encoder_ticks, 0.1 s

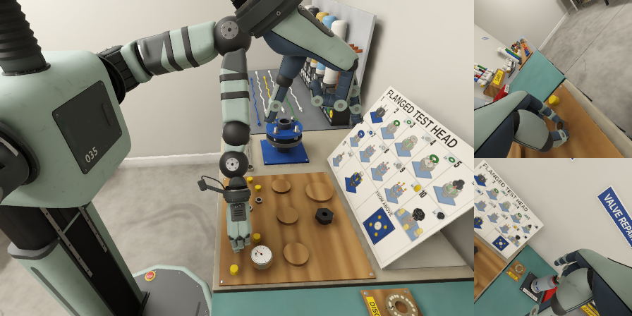R joints 150 21 64 95 71 -20 -18, 509 -106 427, -1 0 -100, 100 1 -1, 61, tips 13 -11 103, 13 89 104, 5 37 62, -9 34 56. L joints 106 13 33 113 -2 10 -82, 380 -6 21, 0 0 -100, -20 98 0, 7, tips 13 -24 104, 13 -50 105, 6 -37 54, -8 -34 50. Torso joints 737. Base. Camera 464 -390 573, -14 79 -59, 99 13 -6
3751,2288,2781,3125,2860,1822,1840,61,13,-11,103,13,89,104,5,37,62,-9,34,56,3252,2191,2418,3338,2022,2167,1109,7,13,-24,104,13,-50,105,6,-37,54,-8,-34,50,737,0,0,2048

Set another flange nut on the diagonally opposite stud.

3751,2287,2782,3126,2860,1821,1841,61,13,-11,103,13,88,104,5,37,62,-8,34,56,3309,2223,2421,3391,2043,2187,1162,0,14,-39,100,15,-37,101,6,-38,53,-8,-34,48,737,0,0,2048
